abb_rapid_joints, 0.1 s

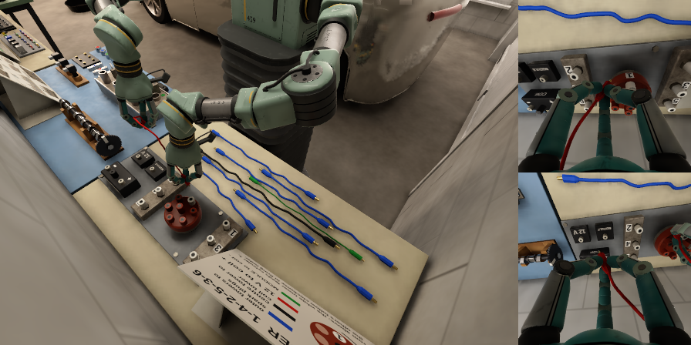R joints 91 22 -93 94 114 -102 51, 544 -70 1049, 14 0 -99, 59 81 9, 7, tips 0 -12 145, 10 7 146, -10 6 146. L joints 87 27 -105 91 103 -78 23, 558 109 953, 14 -9 -99, -41 90 -14, 6, tips 0 7 145, 11 -6 147, -11 -6 146. Torso joints 471. Base. Camera 733 536 1535, -46 -39 -80, -66 75 2
T_ROB_R: MoveAbsJ [90.9,22.0,-93.3,94.3,113.9,-101.7,50.7], vmax, fine, tool0;
T_ROB_R: g_MoveTo 7.3;
T_ROB_R: Set_thumb [0.0,-11.5,145.2];
T_ROB_R: Set_index [9.8,6.8,145.6];
T_ROB_R: Set_middle [-9.7,6.1,145.7];
T_ROB_L: MoveAbsJ [86.6,27.1,-104.6,90.6,103.1,-77.8,23.2], vmax, fine, tool0;
T_ROB_L: g_MoveTo 5.6;
T_ROB_L: Set_thumb [0.0,7.4,144.8];
T_ROB_L: Set_index [11.4,-5.7,147.0];
T_ROB_L: Set_middle [-10.5,-6.3,146.2];
Set_torso [470.5];
Set_base [0.0,0.0,0.0];

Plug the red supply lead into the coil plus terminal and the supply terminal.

T_ROB_R: MoveAbsJ [89.6,25.5,-94.5,102.7,106.2,-96.9,64.6], vmax, fine, tool0;
T_ROB_R: g_MoveTo 5.7;
T_ROB_R: Set_thumb [1.0,2.5,137.2];
T_ROB_R: Set_index [-15.8,-3.5,128.6];
T_ROB_R: Set_middle [14.3,-3.2,130.5];
T_ROB_L: MoveAbsJ [86.4,29.2,-105.0,97.1,97.1,-74.5,35.6], vmax, fine, tool0;
T_ROB_L: g_MoveTo 9.7;
T_ROB_L: Set_thumb [0.0,-2.7,138.8];
T_ROB_L: Set_index [-18.5,3.5,126.1];
T_ROB_L: Set_middle [16.9,1.4,129.2];
Set_base [0.1,-0.2,0.0];
